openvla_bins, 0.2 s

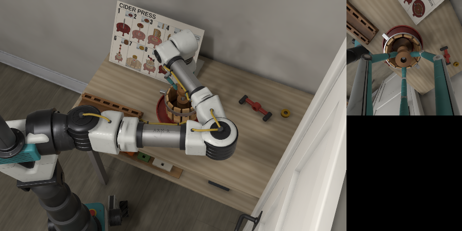R 42 -106 1614, 2 45 89, 99 10 -7, 40, tips 0 -28 199, 22 12 199, -23 12 199. Base. Camera 1595, -1 -50 -87

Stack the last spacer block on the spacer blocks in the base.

128 138 145 128 128 128 36 128 128 128 128 128 128 127 129 128 128 128 128
